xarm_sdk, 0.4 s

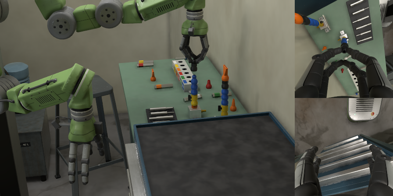R 383 -292 113, 0 0 -100, 0 100 0, 126, tips 18 -74 147, 18 74 147, -18 74 147, -18 -74 147. L 608 294 228, 0 0 -100, -100 6 0, 10, tips 18 14 146, 18 -12 146, -18 -6 145, -18 4 146. Base. Camera 834 -1397 835, -22 89 -41, 98 22 -5
right.set_servo_cartesian([383.1, -292.2, 112.9, 180.0, -0.1, 180.0])
right.set_gripper_position(850)
right.move_thumb(18.4, -73.8, 146.7)
right.move_index(18.4, 73.6, 146.7)
right.move_middle(-18.4, 73.6, 146.7)
right.move_ring(-18.4, -73.6, 146.7)
left.set_servo_cartesian([608.5, 294.2, 228.0, -179.8, -0.1, -93.6])
left.set_gripper_position(66)
left.move_thumb(18.3, 13.5, 146.0)
left.move_index(18.4, -12.2, 146.1)
left.move_middle(-18.4, -6.4, 145.4)
left.move_ring(-18.4, 3.9, 145.6)
base.move(0.0, 0.0, 0.0)

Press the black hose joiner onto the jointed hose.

right.set_servo_cartesian([382.8, -292.2, 113.1, 180.0, -0.1, 180.0])
left.set_servo_cartesian([609.1, 294.3, 224.1, -179.8, 0.0, -93.7])
left.set_gripper_position(0)
left.move_thumb(18.3, -1.2, 138.6)
left.move_index(18.4, 10.1, 135.4)
left.move_middle(-18.4, 14.6, 134.1)
left.move_ring(-18.4, -17.3, 133.4)
